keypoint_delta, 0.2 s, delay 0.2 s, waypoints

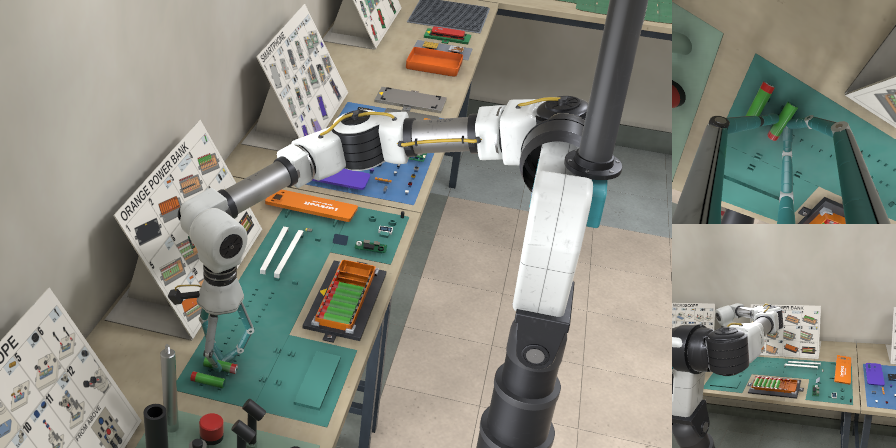R -150 1212 1347, 0 100 0, 26 0 96, 10, tips 0 -15 197, 3 9 196, -4 9 195. Base. Camera 1227, 3 55 84, 100 -6 0

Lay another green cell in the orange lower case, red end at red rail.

R510470512470499459530501533t500539482i462471473m538471474 B500500500
